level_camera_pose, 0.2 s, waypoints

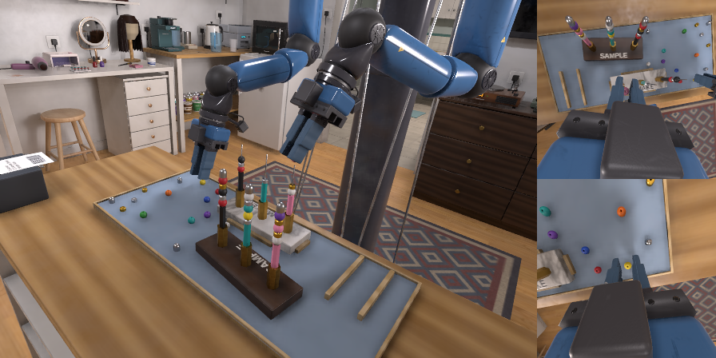R -144 358 727, -20 96 -21, -73 0 68, 22. L 57 208 523, -43 86 -26, -52 0 85, 14. Base. Camera 404, 3 45 89, 100 -7 0
R464589432480596479427500568022 L514552381457586474448500585014 B500500500

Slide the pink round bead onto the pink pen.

R464592432 L515553381457586474448500585012
